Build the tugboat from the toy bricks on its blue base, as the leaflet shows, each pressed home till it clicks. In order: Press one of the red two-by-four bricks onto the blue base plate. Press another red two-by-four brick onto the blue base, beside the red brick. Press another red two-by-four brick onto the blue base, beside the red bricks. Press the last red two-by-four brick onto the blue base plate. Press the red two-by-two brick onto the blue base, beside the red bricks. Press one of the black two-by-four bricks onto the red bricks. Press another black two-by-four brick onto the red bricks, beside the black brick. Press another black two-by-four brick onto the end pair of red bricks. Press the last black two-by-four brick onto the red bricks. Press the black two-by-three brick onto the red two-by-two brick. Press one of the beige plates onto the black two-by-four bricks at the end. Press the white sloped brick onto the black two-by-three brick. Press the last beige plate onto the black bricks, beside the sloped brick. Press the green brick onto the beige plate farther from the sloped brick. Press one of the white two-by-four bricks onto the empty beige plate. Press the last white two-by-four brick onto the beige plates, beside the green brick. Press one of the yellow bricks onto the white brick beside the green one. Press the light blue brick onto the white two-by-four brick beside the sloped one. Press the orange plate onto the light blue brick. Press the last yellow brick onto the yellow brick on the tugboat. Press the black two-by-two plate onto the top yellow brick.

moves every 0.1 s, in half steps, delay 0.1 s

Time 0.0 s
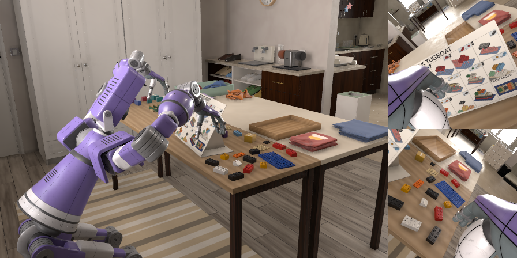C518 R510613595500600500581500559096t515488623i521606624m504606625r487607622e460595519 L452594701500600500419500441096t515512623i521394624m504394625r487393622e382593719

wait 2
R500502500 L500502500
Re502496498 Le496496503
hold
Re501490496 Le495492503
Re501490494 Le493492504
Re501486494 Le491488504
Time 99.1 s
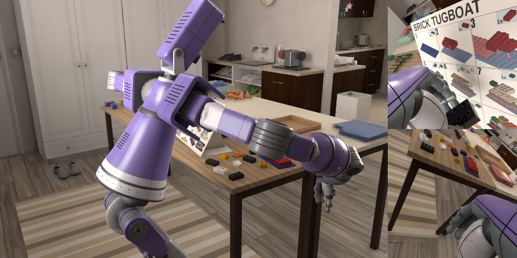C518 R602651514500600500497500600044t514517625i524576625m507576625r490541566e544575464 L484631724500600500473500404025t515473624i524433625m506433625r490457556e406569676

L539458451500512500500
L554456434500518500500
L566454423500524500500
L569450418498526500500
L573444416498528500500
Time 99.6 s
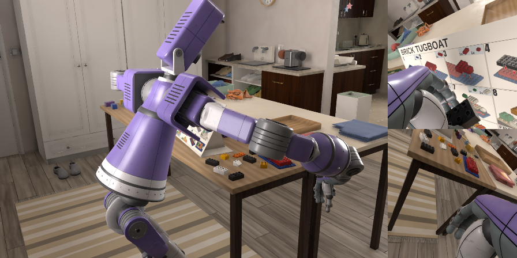C518 R602651514500600500497500600044t514517625i524576625m507576625r490541566e544575464 L498619707500600500457500410025t515473624i524433625m506433625r490457556e411569679

L573442416500530500500
L571444420500532500500
L575446425498534500500
L584450430498532500500e584484530
L593458436500528500500e597480525
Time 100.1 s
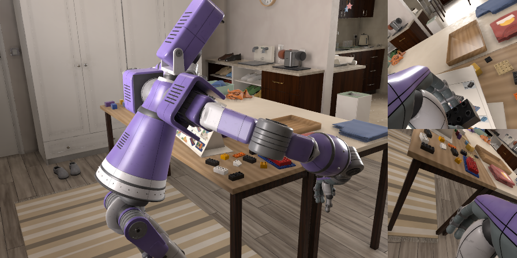C518 R602651514500600500497500600044t514517625i524576625m507576625r490541566e544575464 L518605686500600500433500426025t515473624i524433625m506433625r490457556e428567686

L601468447500522500500
L609484453498518500500
L617496464500514498500
L619504473500510498500
L616518476500508498500e611496485
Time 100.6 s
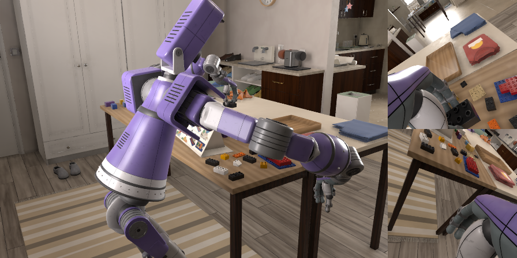C518 R602651514500600500497500600044t514517625i524576625m507576625r490541566e544575464 L547600674499600499422499437025t515473624i524433625m506433625r490457556e459565688

L616528476500508498500
L609540475502510498500
L605552474502512498500
L597568474502512498500
L589578474502512498500
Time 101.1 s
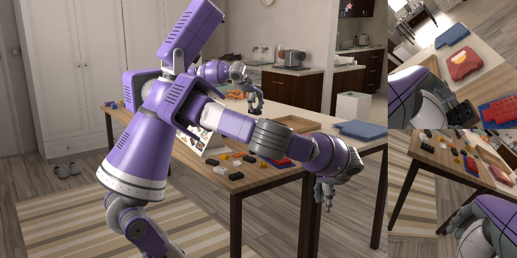C518 R602651514500600500497500600044t514517625i524576625m507576625r490541566e544575464 L576612667499600499416499445025t515473624i524433625m506433625r490457556e484569681

L574590473500514498500
L561598471500516498500e547544468
L549610471502518498500e539548470
L539612472502518498500e530552469
L530610476500516498500e524558468
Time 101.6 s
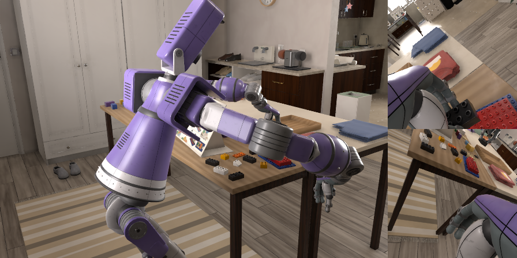C518 R602651514500600500497500600044t514517625i524576625m507576625r490541566e544575464 L591638659499600500409499458025t515473624i524433625m506433625r490457556e498581672

L522608479500514498500e520554469
L514592487502510498500
L507568494
L500536500500502498500
hold
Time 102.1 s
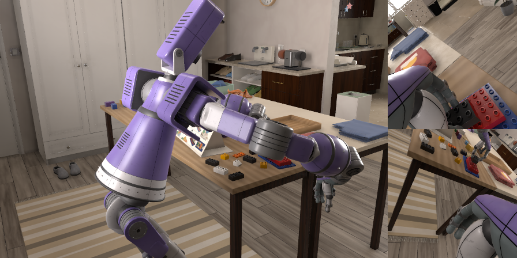C518 R602651514500600500497500600044t514517625i524576625m507576625r490541566e544575464 L595658655500600500406499465025t515473624i524433625m506433625r490457556e501591666

hold
L500500500
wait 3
L498504498
L498510498500498500500t503470489
L498510498
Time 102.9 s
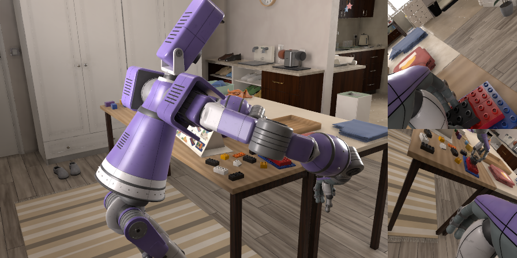C518 R602651514500600500497500600044t514517625i524576625m507576625r490541566e544575464 L595659655500600499406500465025t515473624i524433625m506433625r490457556e501592666

L500508498
L500508500
L500510500
L500510500
L500512500500500502500
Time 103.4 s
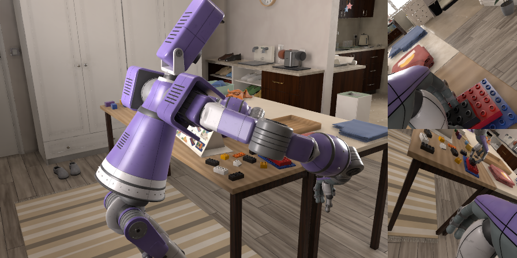C518 R602651514500600500497500600044t514517625i524576625m507576625r490541566e544575464 L595661655500600499406500465025t515473624i524433625m506433625r490457556e501593665

L500516500
L500520500t504469488i499514496m499514494
L498520500
L498520500t504467488
L498516500500500500500t504466487i498515496m499514495
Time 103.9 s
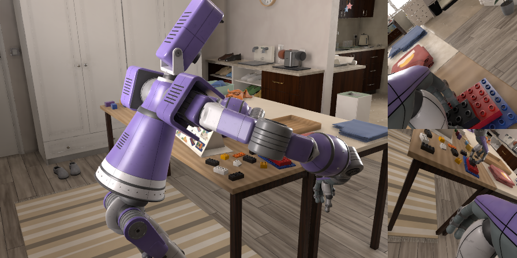C518 R602651514500600500497500600044t514517625i524576625m507576625r490541566e544575464 L595661655500600500406500465025t515474624i524433625m506433624r490457556e501593664

L498510500
hold
hold
hold
L500500500t503467487
L500492500
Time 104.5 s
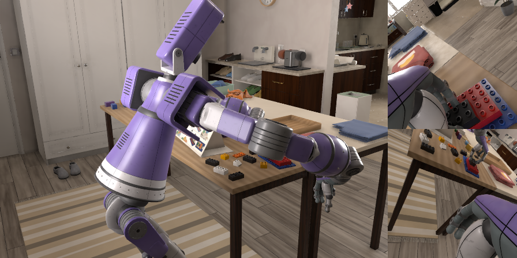C518 R602651514500600500497500600044t514517625i524576625m507576625r490541566e544575464 L595661655500600500406500465025t515473624i524433625m505433625r490457556e501593665

L500490500t503468488m500515494
hold
Lt503470488
hold
Lt503471489i498514495m500514494
L500500500
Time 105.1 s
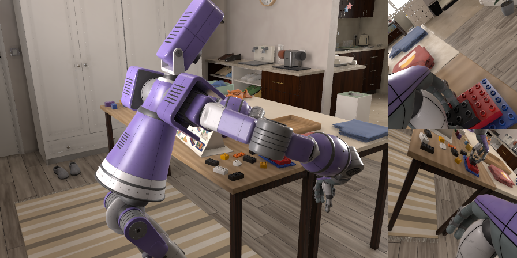C518 R602651514500600500497500600044t514517625i524576625m507576625r490541566e544575464 L595660655500600500406500465025t515473624i524433625m506433625r490457556e501593665

L500502500502500498500
L500504502
L500508500500500498500
L500508500t503470489i497515496m499515494
L500510500
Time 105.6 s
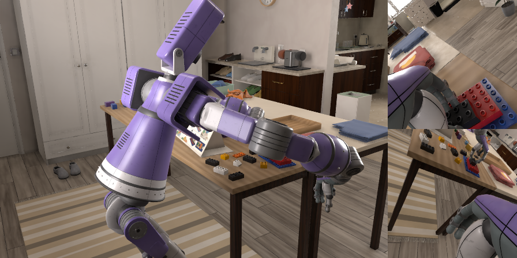C518 R602651514500600500497500600044t514517625i524576625m507576625r490541566e544575464 L595661655501600500406501465026t515473624i524433625m506433625r490457556e500593665

L500512500500500502500
L500516502
L500518502
L498520502500498500500e502502498
L498516502
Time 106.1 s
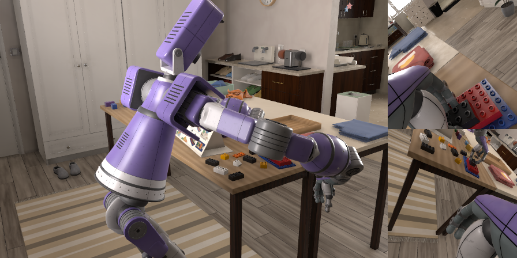C518 R602651514500600500497500600044t514517625i524576625m507576625r490541566e544575464 L595661655501600500406501465025t514474624i523433625m506433624r490457556e501593665

L498510502
L498508502
hold
L498508502500500500500
hold
hold
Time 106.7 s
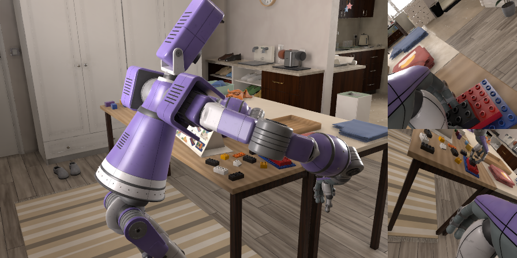C518 R602651514500600500497500600044t514517625i524576625m507576625r490541566e544575464 L595661655502600500406502465025t514474624i523433625m506433625r490457556e501593665

L498498502
L498490500
L500490500
hold
L500498500
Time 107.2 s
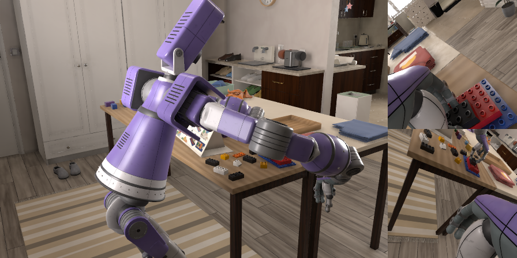C518 R602651514500600500497500600044t514517625i524576625m507576625r490541566e544575464 L595660655501600500407501464026t515473624i523433625m506433625r490457556e501592666

hold
hold
L502498502
L502500502500500498500
L502502502t503471490i499514496m500514494
L500506500
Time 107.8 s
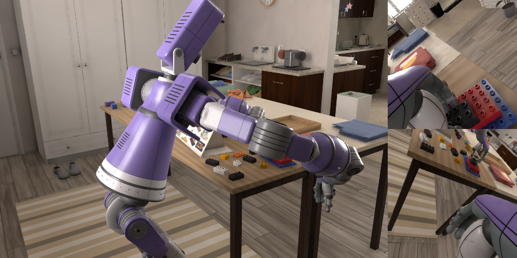C518 R602651514500600500497500600044t514517625i524576625m507576625r490541566e544575464 L595660655502600500407502464026t515473624i523433625m506433625r490457556e501592666

L500508500
L500508500
L500508500
L500510500
L500514500498500500500
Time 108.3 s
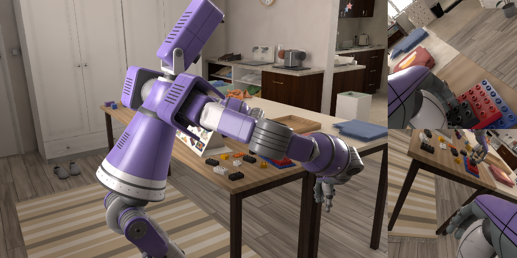C518 R602651514500600500497500600044t514517625i524576625m507576625r490541566e544575464 L596661655502600500407502464026t515474624i523433625m506433625r490457556e501593665

L500518500498500502500
L498520500500500502500
hold
L498514498500500500500t504469489m499514494
L498510500
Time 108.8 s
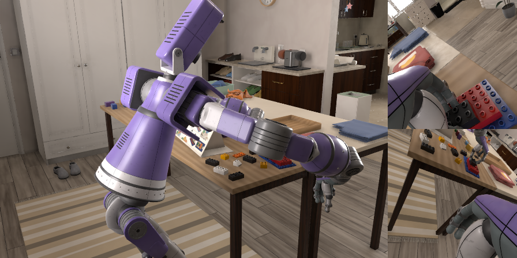C518 R602651514500600500497500600044t514517625i524576625m507576625r490541566e544575464 L596661655503600499407502464025t514474624i523433625m506433624r490457556e501593665

L498510500
hold
Lt504469488i499515495m500515494
hold
L498508500
L500498498
L500490498
L500490500
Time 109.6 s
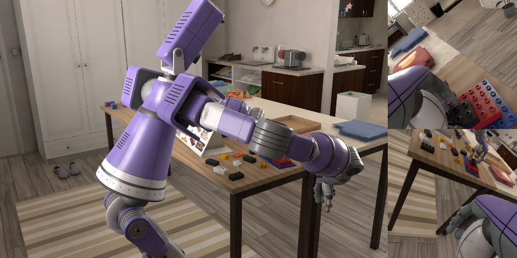C518 R602651514500600500497500600044t514517625i524576625m507576625r490541566e544575464 L595660655502600499407502464025t515473624i524433625m506433625r490457556e501593665

hold
hold
Lt504470489i498514495
hold
L502498500
L504498501502500500500
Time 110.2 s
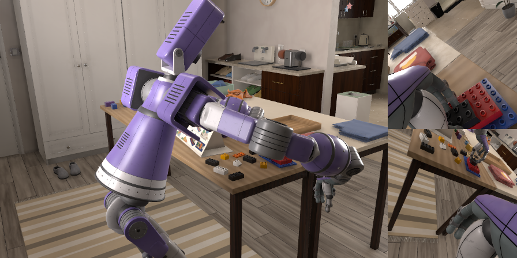C518 R602651514500600500497500600044t514517625i524576625m507576625r490541566e544575464 L595660655502600499407502464026t515474624i524433625m506433625r490457556e500593666

hold
hold
L500502500
L500506500
L500508500
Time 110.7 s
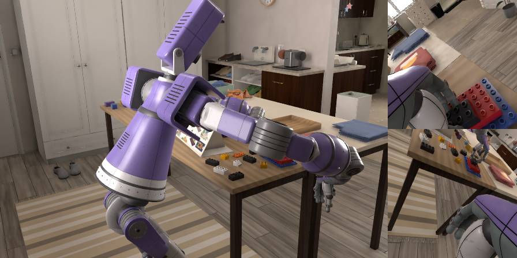C518 R602651514500600500497500600044t514517625i524576625m507576625r490541566e544575464 L596660655502600500407502464026t515474624i524433625m506433625r490457556e501593665

L500508500
L500508500
L500510498
L500514498498500502500
L500518500t503469488m499516493
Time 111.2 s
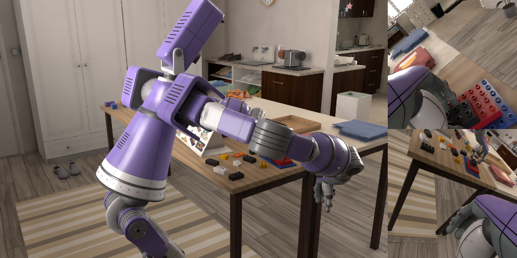C518 R602651514500600500497500600044t514517625i524576625m507576625r490541566e544575464 L596661655503600500407502464025t515473624i524433625m506433624r490457556e501594664

L498518500
L498518498500500500500t504467487i498515495
L498514498t504465486i498516495m500516493
L498510500
L498508500m500517493
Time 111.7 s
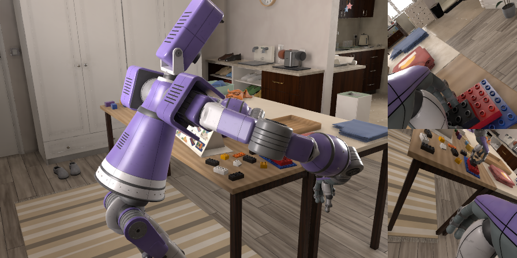C518 R602651514500600500497500600044t514517625i524576625m507576625r490541566e544575464 L596661655502600499407502465025t515474624i524433624m506433624r490457556e501594664

hold
hold
L498498498
L498490498e499488506
L500488500t504466487i498515495
hold
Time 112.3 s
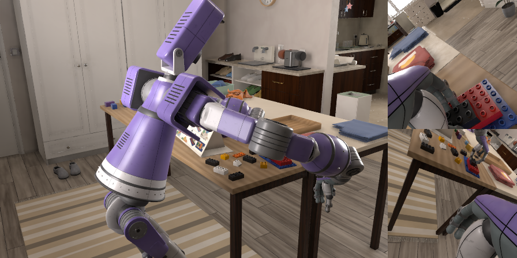C518 R602651514500600500497500600044t514517625i524576625m507576625r490541566e544575464 L596660655502600500407502464025t515474624i525433625m507433624r490457556e501592665

Lt504468488m498516493
hold
Lt503469488i497514496m499515493
Lm500515494
Li498514496
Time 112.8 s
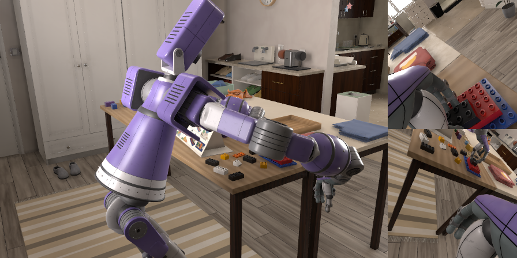C518 R602651514500600500497500600044t514517625i524576625m507576625r490541566e544575464 L596660655502600499407502464026t516474624i524433625m506433624r490457556e501592665

hold
L500504500
L500510500
L500514500
L500512500
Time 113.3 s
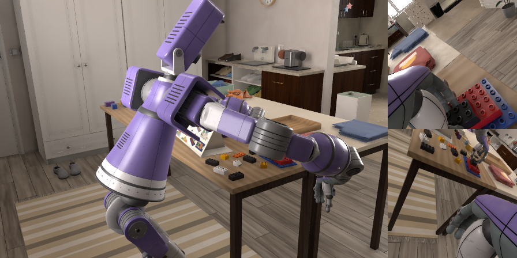C518 R602651514500600500497500600044t514517625i524576625m507576625r490541566e544575464 L596661655502600499407502464026t516473624i524433625m506433624r490457556e501593665

L500512498t503470489
L500516498
L500518500
L498520500
L498516498
L498510498t503468488m499515494
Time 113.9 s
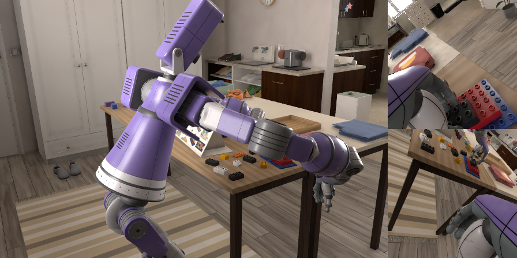C518 R602651514500600500497500600044t514517625i524576625m507576625r490541566e544575464 L596661655503600499407502464025t515474624i524433625m506433624r490457556e501593664

L498508498
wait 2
Lt502480494i499509497m500510496
L498506500t500497500i500502500m500502500
L498504500t500501500i500499500m500499500
L498498500t500501500i500499500m500499500
L498484498t500501500i500498500m500498500
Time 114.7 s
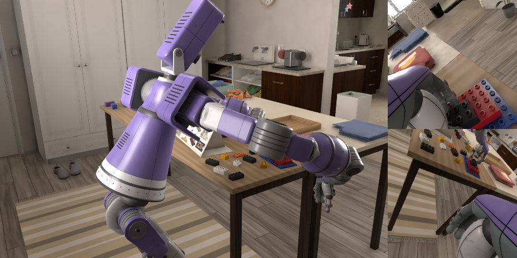C518 R602651514500600500497500600044t514517625i524576625m507576625r490541566e544575464 L596661655502600499407502465029t515476624i524431625m505432624r490457556e501593665

L498470498t500502500i500498500m500498500
L493470497499498504500t500508499i500493500m500493500r500501503
L485480495498498511500t500507500i500494500r500502506
L478490492495500515500t500504500r500503507
L474498491493500518500m501499500r500501506
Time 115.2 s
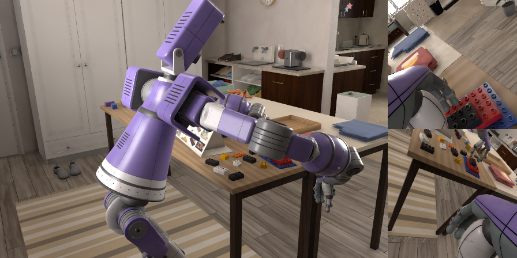C518 R602651514500600500497500600044t514517625i524576625m507576625r490541566e544575464 L594655654497600498407497464043t515483624i524425625m505425625r490459560e501590667

L480504494495500515500r500500504
L491508496e505494497
L496516499494500501500
L498522502489498498500r500500501
L497530505487498497500m500499501
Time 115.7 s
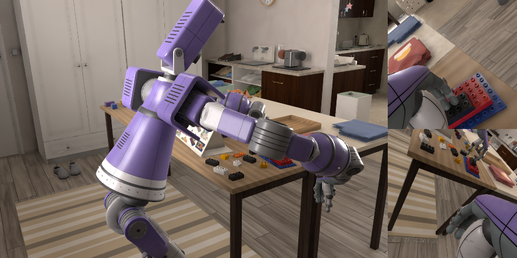C518 R602651514500600500497500600044t514517625i524576625m507576625r490541566e544575464 L590657653490599493407488464042t515483624i524426625m506425624r490459565e500590667

L496536503489498498500i500497501
L496536499505500505500i500496501m500496503
L495532495521504514500i500494501
L493522495515502513500m500493504
L494512499500500508500i500491501m500492504
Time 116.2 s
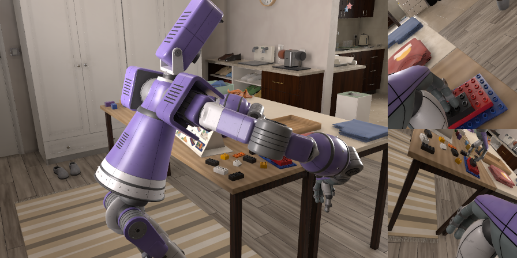C518 R602651514500600500497500600044t514517625i524576625m507576625r490541566e544575464 L591658653491600498407491464039t515483624i523429624m506428623r490460566e502590666

L492506500i501491502m501492504
L492500500i501491502m501492504
L494494499
L498488500
hold
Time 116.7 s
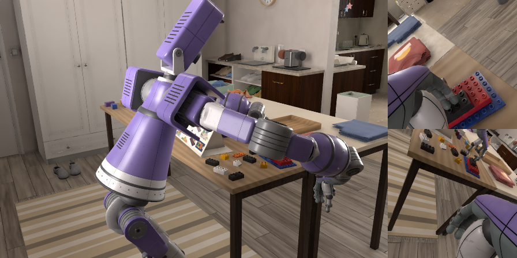C518 R602651514500600500497500600044t514517625i524576625m507576625r490541566e544575464 L589656653489599496407488464048t515483624i524420627m507420628r490460566e501589667

Li500503499m500502498
Li500505499m499504498
L500500500m499504498
hold
L496504499
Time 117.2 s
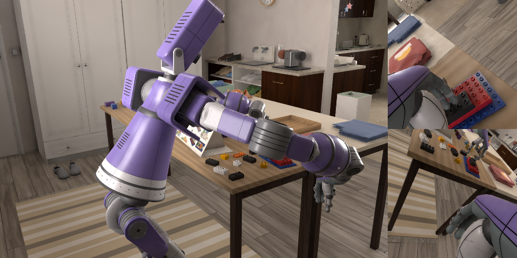C518 R602651514500600500497500600044t514517625i524576625m507576625r490541566e544575464 L589655653488599496407488464045t515483624i524423626m506423626r490459566e501589667

L494508499
L494516501495500497500
L498522502489500496500
L496532503487500495500e489514504
L494540501489498498500m501498502
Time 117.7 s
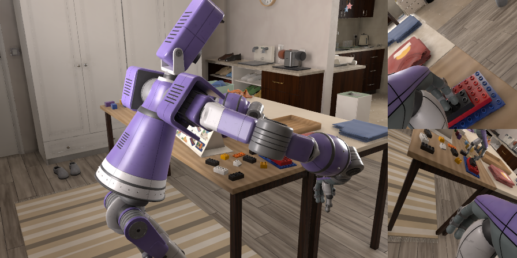C518 R602651514500600500497500600044t514517625i524576625m507576625r490541566e544575464 L589657653491599491407489465042t515483624i524424626m506427623r490459566e499590668

L495536497505500505500
L494532493519502514500i499498500m501493505
L493522493m501491505
L491512496500500508500m501490505
L489506498i500496500m501489505
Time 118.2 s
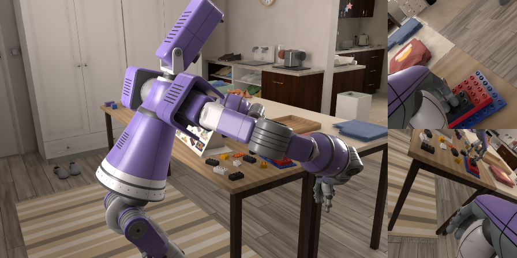C518 R602651514500600500497500600044t514517625i524576625m507576625r490541566e544575464 L589658653490600498407490464041t515483624i523425625m506428623r490460566e500590667

L489500498i500498500m501489505
L493494497
L496490499i500501500m501492503
L500492500
L500496500m500501499
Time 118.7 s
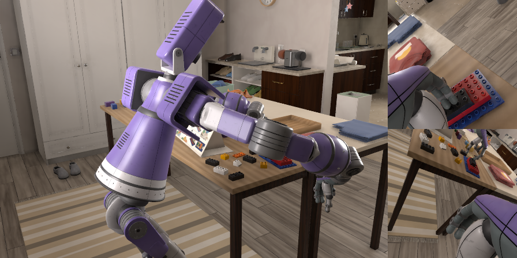C518 R602651514500600500497500600044t514517625i524576625m507576625r490541566e544575464 L588656652489599496407488464047t515483624i523423625m507417628r490460566e500589668

Lm499506497
hold
L500498500t500501500i500499500m499502498
L497482505500502500500
L492462512500506498500
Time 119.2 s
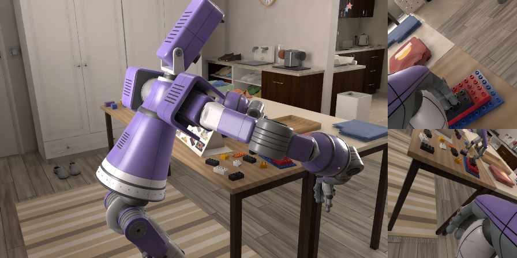C518 R602651514500600500497500600044t514517625i524576625m507576625r490541566e544575464 L588655652488599496407488464045t515483624i523423625m506422625r490459566e499588668

L483440526498518498500
L475424538497530496500e458458543
L469410549497540495500
L463400557497548495500
L459394559497552495500
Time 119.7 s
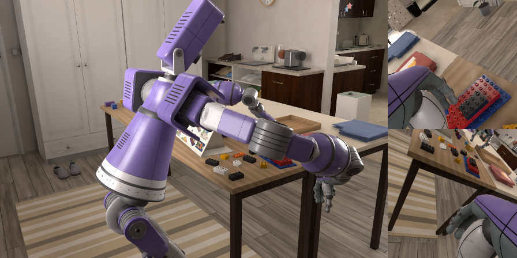C518 R602651514500600500497500600044t514517625i524576625m507576625r490541566e544575464 L582636662491600497401491488046t515483624i523422625m506422625r490459566e487578679

L459396559499550494500
L460398561498550492500
L460394561498550492500
L463404557501546494500e485466507
L467416550501542494500e494468501
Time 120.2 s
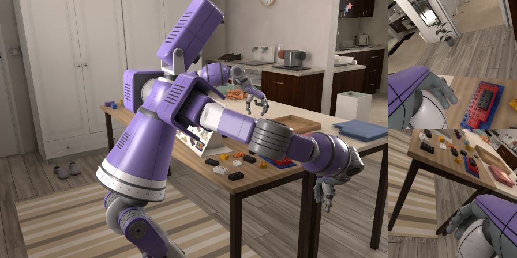C518 R602651514500600500497500600044t514517625i524576625m507576625r490541566e544575464 L571608677497600499406498533046t515483624i523422625m506422625r490459566e478570684

L473434538499528496500
L481452528500516498500
L491476514
L497492505
hold
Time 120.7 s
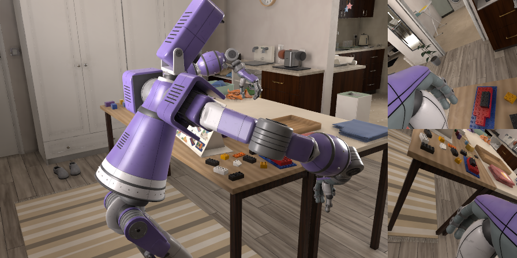C518 R602651514500600500497500600044t514517625i524576625m507576625r490541566e544575464 L566595685500600500413500550046t515483624i523422625m506422625r490459566e478566684

hold
B500500501
B501503507
B501508520
B502513535
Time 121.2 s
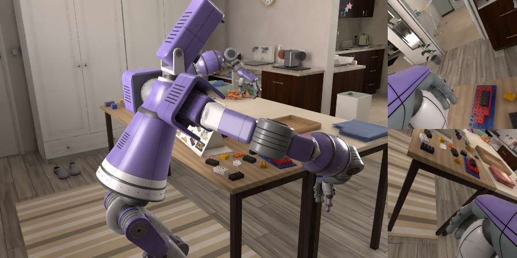C518 R603651518500600500495500600044t514517625i524576625m507576625r490541566e546575468 L563595688500600500412500548046t515483624i523422625m506422625r490459566e474566685

B503518548
B504522559
B504526568
B504527572
B504528575
